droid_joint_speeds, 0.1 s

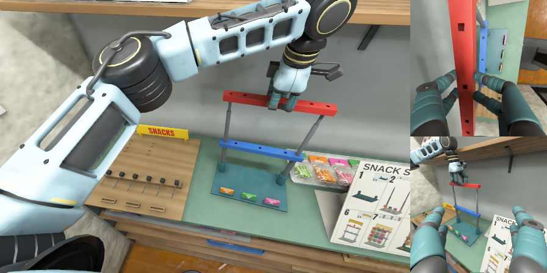R joints 53 138 -88 127 28 59 142, 331 -379 382, 74 67 -5, 67 -74 0, 112, tips 19 -66 131, 19 66 131, -19 66 131, -19 -66 131. L joints 108 2 -85 62 92 -99 67, 536 -27 396, 20 2 -98, -97 -11 -20, 22, tips 18 -2 125, 19 -40 132, -19 -41 133, -19 -3 122. Torso joints 782. Base. Head 20 46. Camera 128 25 663, 65 24 -72, 34 -94 0

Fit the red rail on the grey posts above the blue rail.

[0.00, 0.00, 0.00, 0.00, 0.00, 0.00, 0.00, 0.00, 0.000, 0.000, 0.000, 0.000, 0.000, 0.000, 0.000, 0.000, 0.000, 0.000, 0.000, 0.000, -0.04, 0.04, -0.01, 0.08, -0.02, 0.03, 0.04, 0.94, 0.000, 0.000, 0.000, 0.000, 0.000, 0.000, 0.000, 0.000, 0.000, 0.000, 0.000, 0.000, 0.000, 0.000, 0.000, 0.00, 0.00, 0.00]
